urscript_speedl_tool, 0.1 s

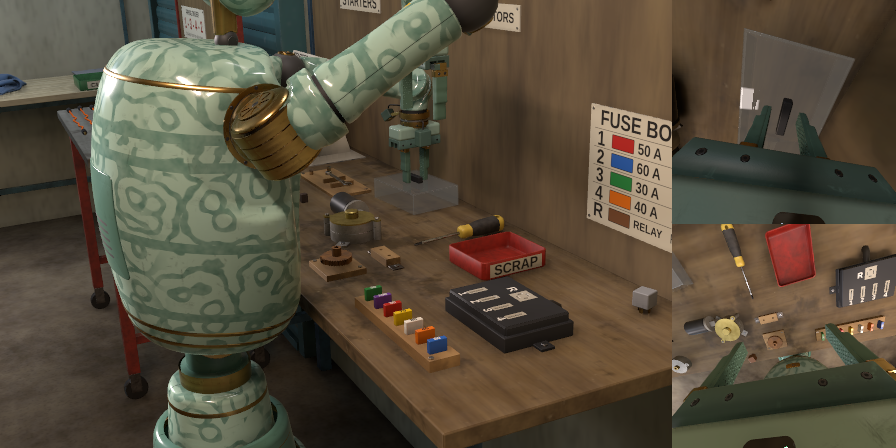R 136 291 1480, 0 100 0, 39 0 -92, 110. L 154 533 1898, -1 100 0, 88 1 47, 36. Base. Camera 1444, -2 32 95, 100 5 0

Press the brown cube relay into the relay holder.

speedl(in_tool([0.000, 0.000, 0.000, 0.00, 0.00, 0.00]), a=5) # right
rq_move(0) # right
speedl(in_tool([0.000, 0.000, 0.000, 0.00, 0.00, 0.00]), a=5) # left
rq_move(172) # left
set_base([0.000, 0.000, 0.00])
